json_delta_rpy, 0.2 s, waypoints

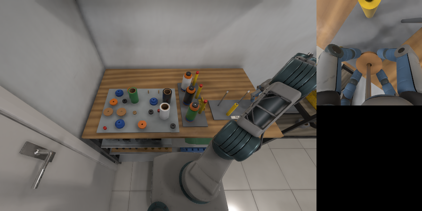R 509 -452 66, 0 0 -100, 100 0 0, 55, tips 0 -37 157, 37 0 157, 0 37 157, -37 0 157. Base. Head 2 55. Camera 12 165 687, 57 2 -82, 3 -100 0

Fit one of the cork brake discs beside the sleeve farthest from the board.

{"arm": {"position": {"x": 0.0, "y": 1.9, "z": 9.9}, "rotation": {"roll": 0.0, "pitch": -0.2, "yaw": 0.8}, "grip": 0.44, "thumb": {"thumb_x": 0.0, "thumb_y": -11.0, "thumb_z": 0.0}, "index": {"index_x": 12.0, "index_y": 0.0, "index_z": 0.0}, "middle": {"middle_x": 0.0, "middle_y": 12.0, "middle_z": 0.0}, "ring": {"ring_x": -11.0, "ring_y": 0.0, "ring_z": 0.0}}, "base": {"forward": -0.2, "left": 0.0, "turn_left": 0.0}}
